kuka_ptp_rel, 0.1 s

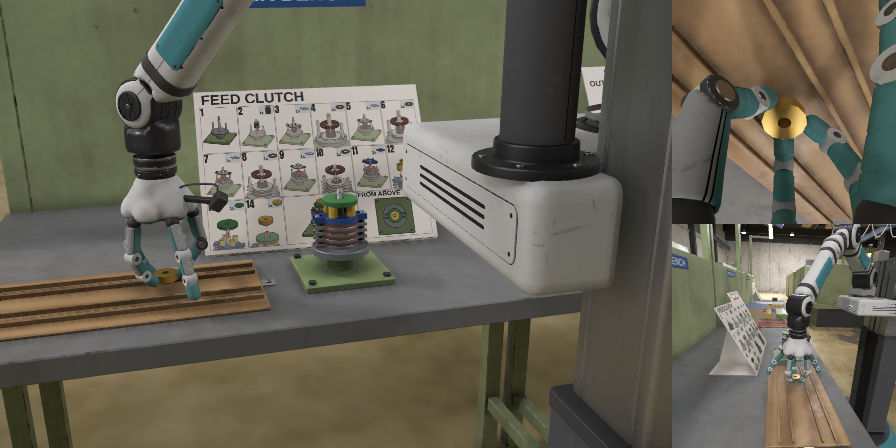R joints -49 59 76 0 44 -46, 479 480 36, 0 0 -100, -8 100 0, 31, tips 0 -22 146, 95 -31 143, 14 19 147, -14 20 146, -95 -31 142. Torso joints 755. Base. Camera -495 430 406, 93 -20 -30, -22 -98 -1

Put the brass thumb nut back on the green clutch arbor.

PTP_REL {A1 0.07, A2 -0.05, A3 -0.06, A4 0.00, A5 0.12, A6 -0.07}
GRIP(16.1)
SET_thumb({thumb_x 0.0, thumb_y 1.9, thumb_z -0.9})
SET_index({index_x -3.2, index_y 0.5, index_z 1.2})
SET_middle({middle_x -0.2, middle_y -1.2, middle_z -0.3})
SET_ring({ring_x 1.1, ring_y -1.4, ring_z -0.3})
SET_little({little_x 1.4, little_y 0.7, little_z 0.2})
